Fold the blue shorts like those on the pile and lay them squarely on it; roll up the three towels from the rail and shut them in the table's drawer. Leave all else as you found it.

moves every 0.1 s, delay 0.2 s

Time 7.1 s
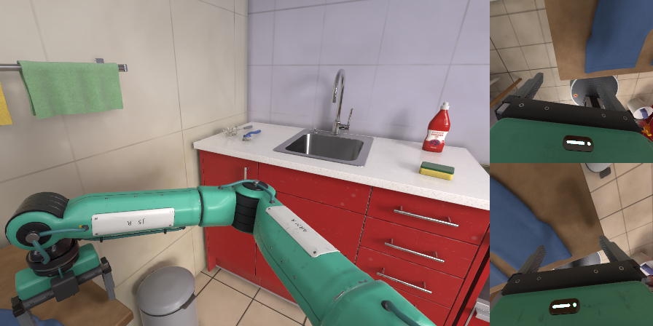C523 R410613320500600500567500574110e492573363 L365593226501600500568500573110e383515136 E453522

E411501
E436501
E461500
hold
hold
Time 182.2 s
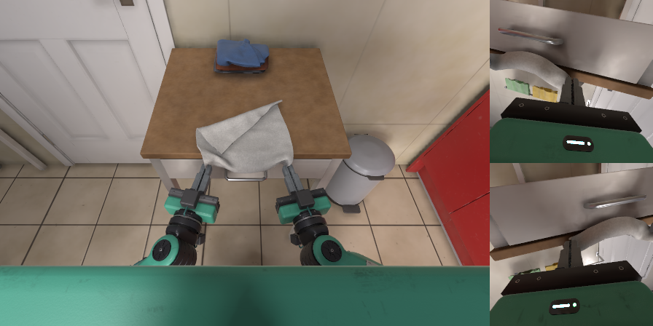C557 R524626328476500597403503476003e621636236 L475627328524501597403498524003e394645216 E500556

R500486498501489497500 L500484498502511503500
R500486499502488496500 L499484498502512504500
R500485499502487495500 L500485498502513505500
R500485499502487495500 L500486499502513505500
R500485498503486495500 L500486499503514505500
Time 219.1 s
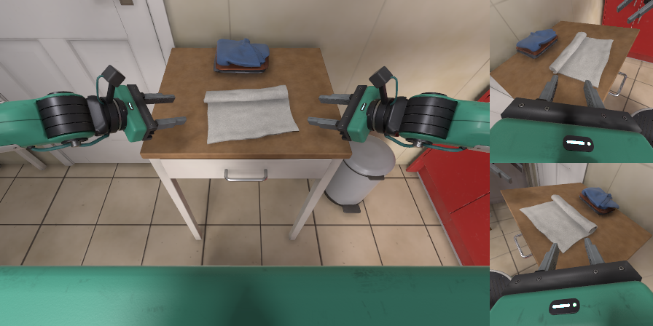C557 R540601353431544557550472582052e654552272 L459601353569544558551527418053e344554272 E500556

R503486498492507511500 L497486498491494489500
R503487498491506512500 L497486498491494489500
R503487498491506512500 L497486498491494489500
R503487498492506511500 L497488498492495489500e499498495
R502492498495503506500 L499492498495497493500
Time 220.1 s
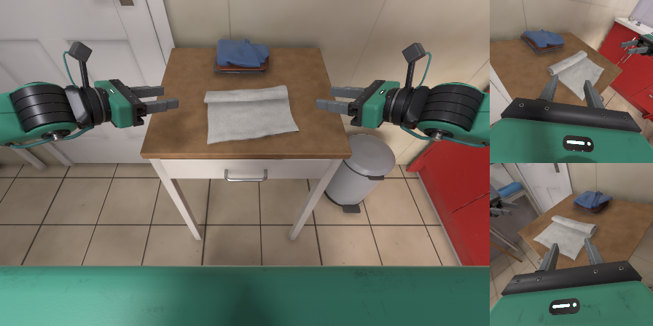C557 R542592353429538559566508574052e656554266 L457592352571537560567492426053e342555267 E500556

L500499499498499498500
R500499499 L501499499496498496500
L502498499493498494500
L503498499491498492500
L503497500489497490500
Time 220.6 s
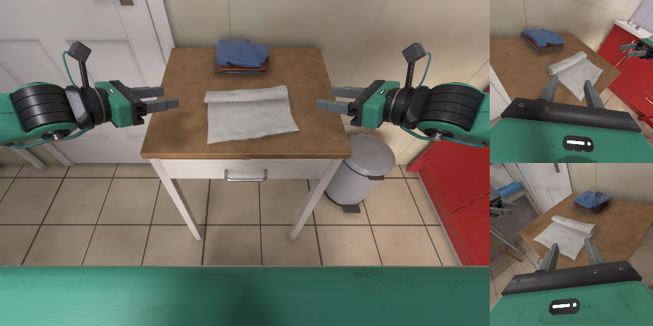C557 R542592353429538559566508575052e656554266 L457592352572537559567486428053e342555267 E500556

L503496500487495488500
L504495501484495485500
L505495501482494483500
L505493502480494481500
L505493501477493480500
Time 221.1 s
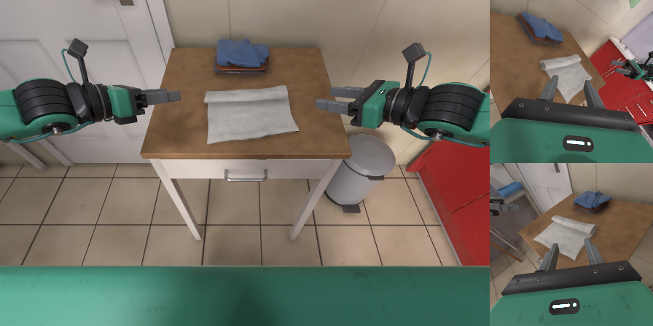C557 R542592353429538559566508575052e656554266 L459590353576534556565451442053e342556268 E500556

L505491503476492478500
L505489504474492476500
L504488506472491473500
L504486508469490472500
L503486509468490471500
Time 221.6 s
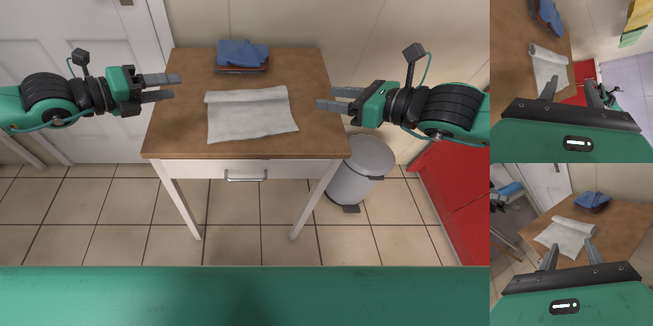C557 R542592352429538559566508575052e656554266 L461585355580526554540410484053e343557270 E500556

L501484511466490468500e502502507
L500483513465490466500e502502507
L498484516464490465500e503503508
L496484518462489464500e502504507
L493483521461489462500e504506507
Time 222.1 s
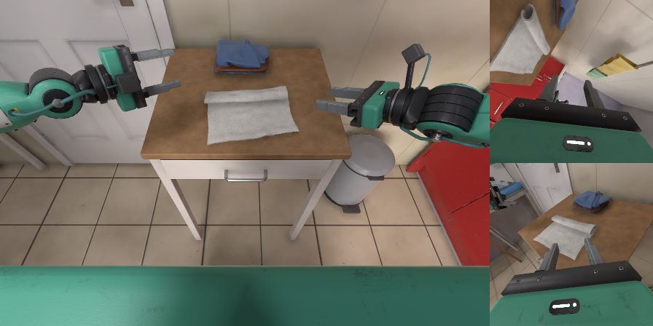C557 R542592353429538559566508575052e656554266 L461578362581513557481413546053e344559273 E500556

L490484523459489459500e504507507
L488487524458489458500e504507507
L486491525458488457500
L484492527458488456500
L482496527458488455500
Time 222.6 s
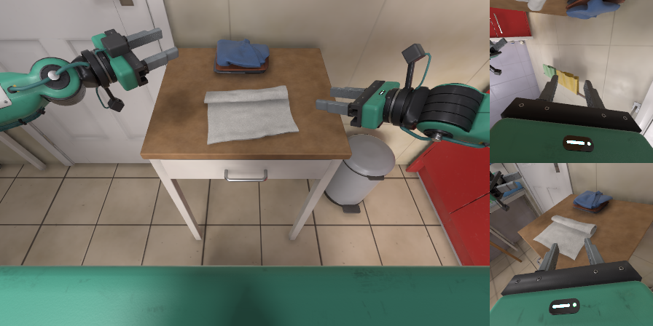C557 R542592352429538559566508575052e656554266 L456571375573501569431498573053e346562276 E500556

L481501527459488454500
L479504526458487452500
L479509524458487451500
L480513522458486451500
L481518520459485452500
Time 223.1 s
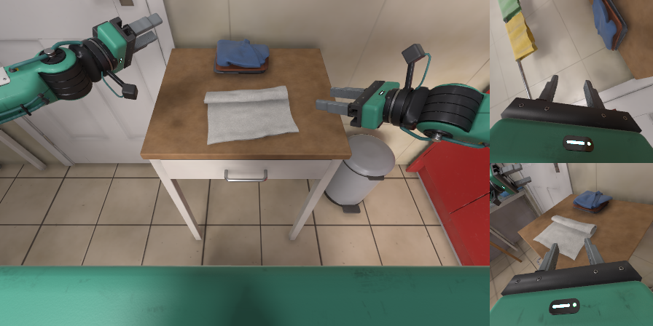C557 R542592352429538559566508575052e656554266 L445573389556504583463591521053e348565279 E500556

L482520517459484451500
L484523513460484451500
L487525510460483451500
L491527506461483453500
L495528501461483454500e504505506
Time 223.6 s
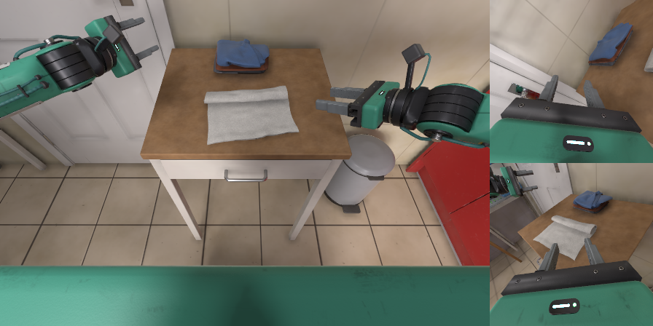C557 R542592352429538559566508575052e656554266 L437585398542524587552573455053e350570282 E500556

L497528498460482454500
L501525495461482457500
L505523492461482458500
L508521488461482460500
L510517486462482462500
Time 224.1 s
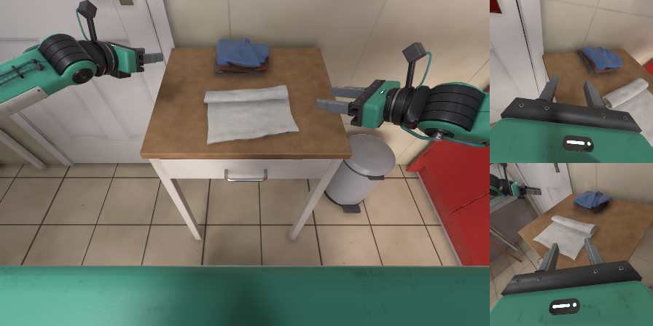C557 R542592352429538559566508575052e656554266 L436598397543547577590485459053e351572284 E500556

L513514484462483464500
L514510484463485466500
L515507484464486468500e504505504
L515503483465487470500
L515499483466488473500
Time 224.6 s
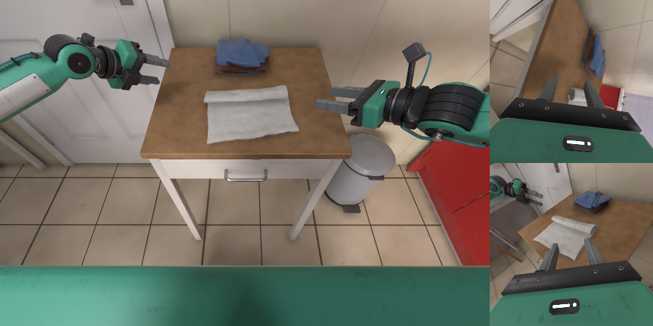C557 R542592352429538559566508575052e656554266 L442606390559559555559422521053e353577285 E500556

L515496483466489475500
L514493484468491476500
L513491485470492478500
L511490486472494481500
L510488488474495482500
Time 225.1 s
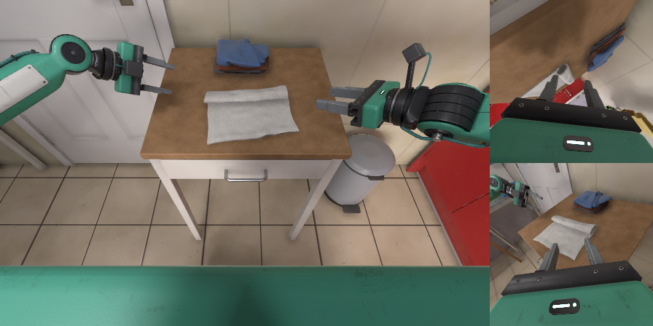C557 R542592352429538559566508575052e656554266 L450605381577554534512435575053e355580286 E500556

L509488489476496484500
L508488490479497486500
L507488492481497487500
L505489493483498489500
L504490494486499491500
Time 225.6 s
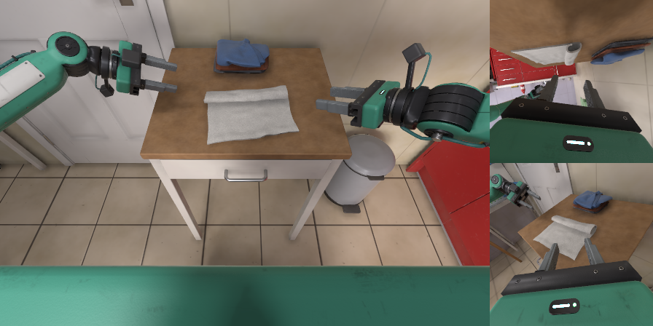C557 R542592352429538559566508575052e656554266 L455599376589541520491473596053e356582287 E500556

L503491495489499493500
L502493495491499494500
L501495496493500496500
L500497498496500497500
hold
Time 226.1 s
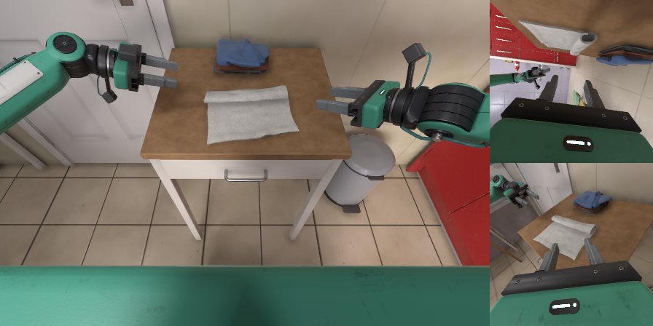C557 R542592352429538559566508575052e656554266 L456595374594532514486498599053e357584287 E500556

L500499499
hold
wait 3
R499499499498500502500
R498498499496501504500
R498496500494502507500
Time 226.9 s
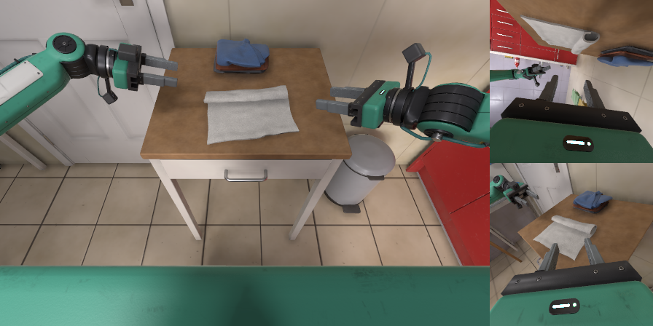C557 R542592352429538559566508575052e656553266 L456594374594531514486500599053e357584287 E500556

R497496500492503509500
R495494501489504511500
R494493501486505514500
R494492502484505517500
R494491502482506519500
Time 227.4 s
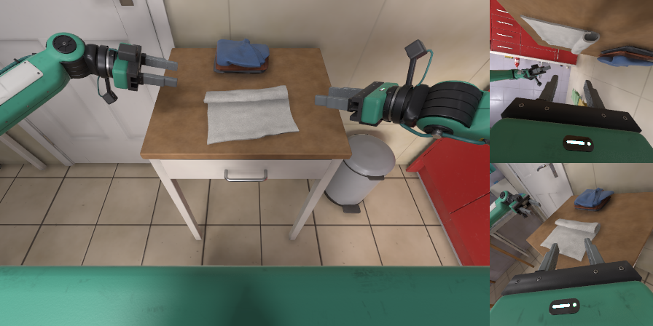C557 R541590353426536557567526569052e656554267 L456594374594531514486500599053e357584287 E500556

R493488503480507521500
R493487504478507523500
R493485506475508526500
R493483507472508528500
R494482509471508530500
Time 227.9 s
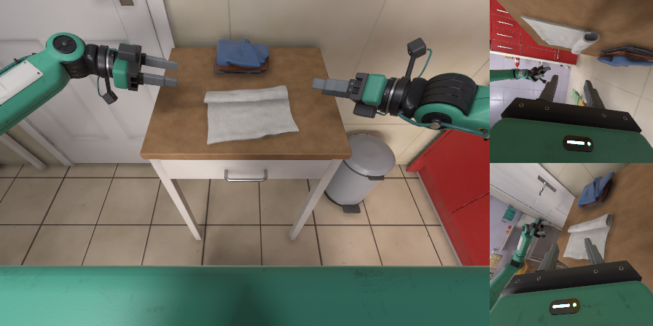C557 R537585355421529555556569545052e655555269 L456594374594531514486500599053e357584287 E500556

R495479511469509532500
R496478513467509534500
R498477515465509536500
R500477517464509539500
R503476520462509541500
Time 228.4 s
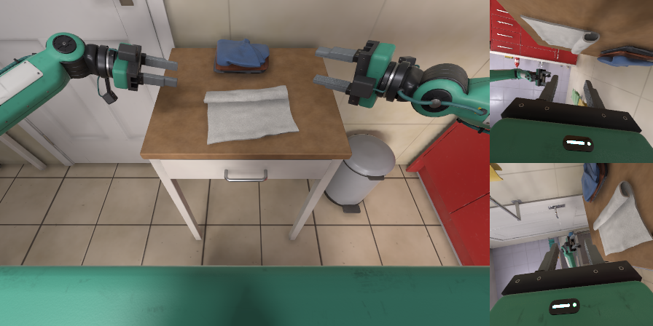C557 R534575361418513556503598483052e653556274 L456594374594531514486500599053e357584287 E500556

R506477522461508542500
R509478524461508544500
R512481526460508546500
R515483527459508548500e494507510
R518487529458508550500e494507510
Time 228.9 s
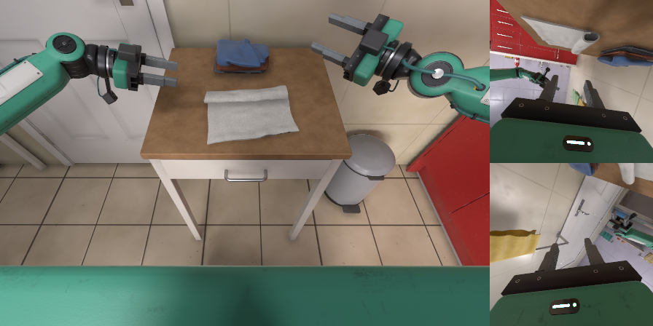C557 R537564372423497564443549434052e651560277 L456594373594531514486500599053e357584287 E500556

R520491529459508552500e494509510
R522497530458508554500e494510510
R522501529459508555500e494509510
R523506527460509555500e494510509
R522513524460509556500
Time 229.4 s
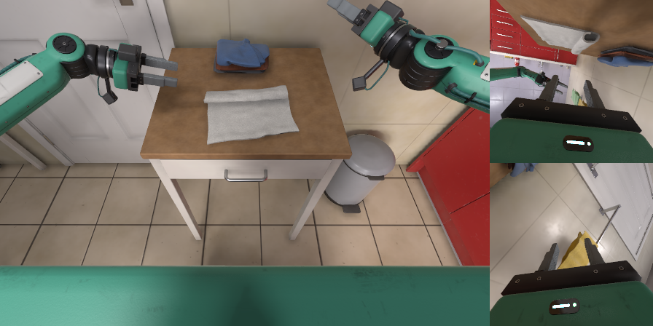C557 R547559390443490582448427455052e648565282 L456594373594531514486500599053e357584287 E500556

R521518522460510557500
R519523519460511556500
R516527515460512556500 L500499499
R513531510461513554500
R509534505462514553500
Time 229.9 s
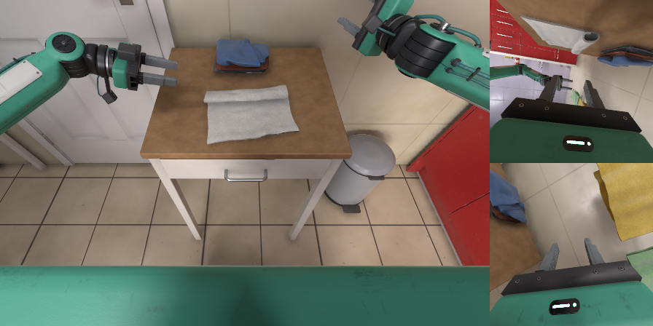C557 R557566401460506592532407520052e646570285 L456594373594531514486500599053e357584287 E500556

R505535501461515552500e494512505
R501535497461516549500e494511505
R498533493462516547500e494510505
R494533489462516545500
R491528486462516543500
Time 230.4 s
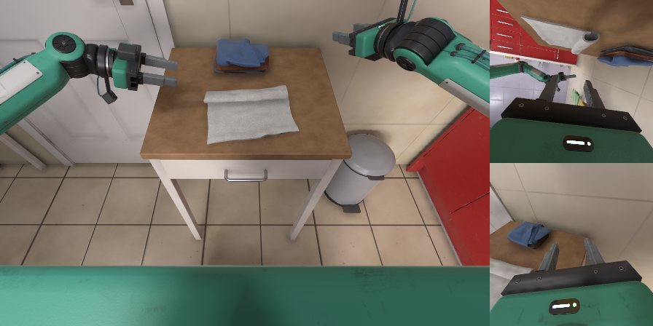C557 R561586404463540584593510536052e642578287 L456594373594531514486500599053e357584287 E500556

R488524484462515541500
R486520482463514538500
R485515481464513535500
R485510479464512533500
R485506479465511530500
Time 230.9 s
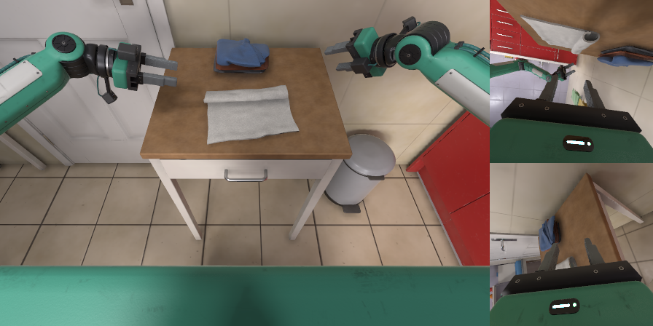C557 R556599397448557564564575485052e641583288 L456594373594531514486500599053e357584287 E500556

R485502480466509528500
R486499481468508526500
R488496483470507524500
R489493484472506521500
R491492485474504519500
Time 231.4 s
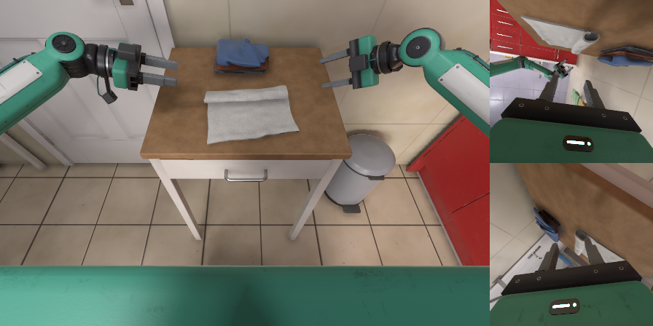C557 R549602387427556538514568428052e639588288 L456594373594531514486500599053e357584287 E500556

R492490486476503517500e494511501
R494490487479502515500
R495490490482502513500
R496491491484502512500
R497492492486501510500
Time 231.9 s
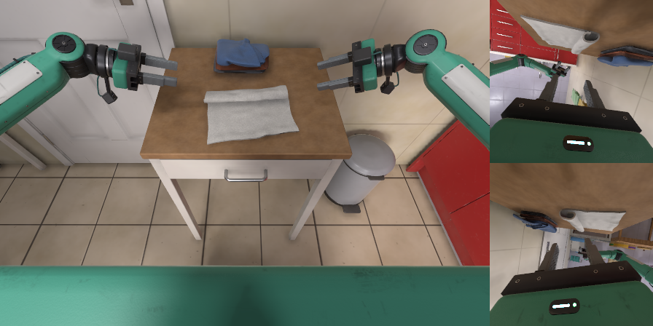C557 R544598380412543521491528404052e637593287 L456594373594531514486500599053e357584287 E500556

R498493494489500508500
R499494495492500505500
R499496497495500504500
R500497498
R500499499499500501500
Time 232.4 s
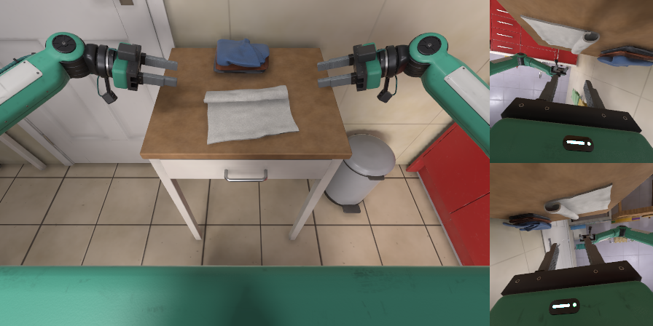C557 R543594376406532514486502401052e636595287 L456594373594531514486500599053e357584287 E500556

hold
hold
R499500500 L501501500
R499503502500499499500 L501503502500501501500
R497508505500498499500 L503507505500502501500
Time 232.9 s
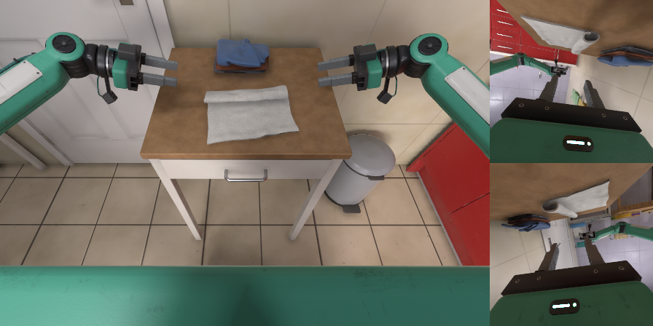C557 R543594376406531513486500401052e636595287 L456594373594531514486500599053e357584287 E500556

R496511508500497499500 L504511508500503501500
R495514510500497499500 L506515509500503501500
R494515511500497498500 L505515510500503502500
R494516510500497498500 L506515509500503502500
R494515509500497499500 L506515508500503501500e513504514
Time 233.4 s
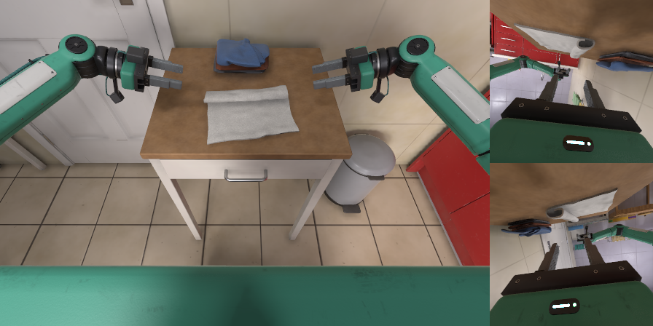C557 R541601381406533508491500400052e631597292 L459601378594533509491500600053e362587292 E500556

R494515507500497499500 L507515507500503501500
R494515506500497499500 L507514506500502501500
R494514506500498499500 L507514505500502501500
R493514505500498499500 L506514504500502501500
R493513504501498499500 L506513504500502501500
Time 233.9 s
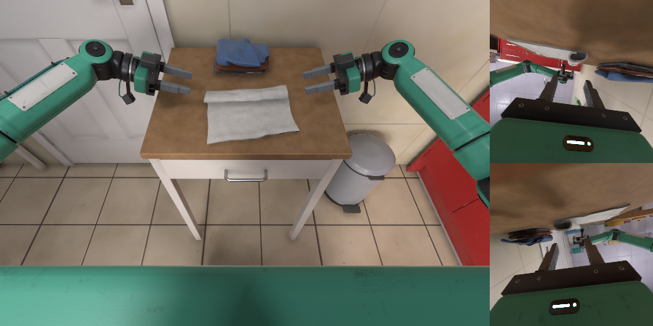C557 R537609385406534503496500400052e624600297 L462609382594534504496500600053e367590297 E500556

R493512504500498499500 L507512503500502501500
R494511503500498499500 L507511502500502501500
R495509502 L506509501
R497506500 L503506501
R497503499 L502503500
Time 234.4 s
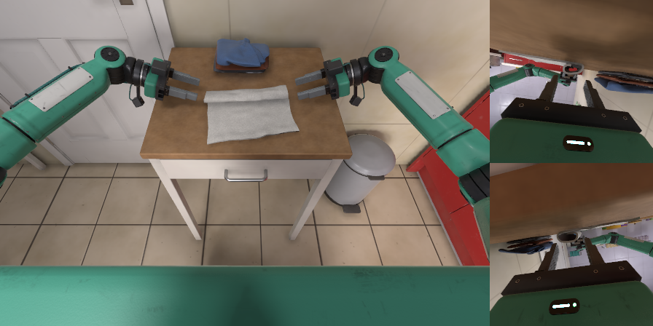C557 R534615387407536500500500400052e620601300 L465615383593536501499500600053e371592300 E500556

R498501499
hold
L500499499
hold
R500499499500499500510 L500499499501501500504
R499499500 L501499499
